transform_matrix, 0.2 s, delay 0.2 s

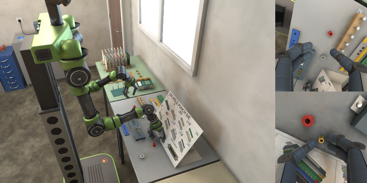R 502 -248 841, 0 0 -100, -59 81 0, 22, tips 0 -19 144, 12 20 146, -12 20 146. L 432 112 981, 0 0 -100, 95 31 0, 38, tips 0 28 146, 12 -27 147, -12 -28 147. Base. Camera 104 -1169 1935, 24 78 -57, 95 -30 -2
right matrix: -0.807 -0.590 0.001 0.502 -0.590 0.807 0.001 -0.248 -0.001 0.001 -1.000 0.841; gripper: 0.022; thumb: 0.000 -0.019 0.144; index: 0.012 0.020 0.146; middle: -0.012 0.020 0.146
left matrix: -0.311 0.950 -0.002 0.432 0.950 0.311 0.003 0.112 0.003 -0.001 -1.000 0.981; gripper: 0.038; thumb: 0.000 0.028 0.146; index: 0.012 -0.027 0.147; middle: -0.012 -0.028 0.147
base: 0.000 0.000 0.000

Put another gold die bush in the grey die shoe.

right matrix: -0.807 -0.590 0.000 0.502 -0.590 0.807 0.002 -0.247 -0.001 0.001 -1.000 0.840; gripper: 0.017; thumb: 0.000 -0.016 0.146; index: 0.012 0.015 0.146; middle: -0.012 0.022 0.147
left matrix: -0.311 0.950 -0.002 0.432 0.950 0.311 0.003 0.112 0.003 -0.001 -1.000 0.982; thumb: 0.000 0.029 0.146; index: 0.012 -0.027 0.146; middle: -0.012 -0.027 0.147
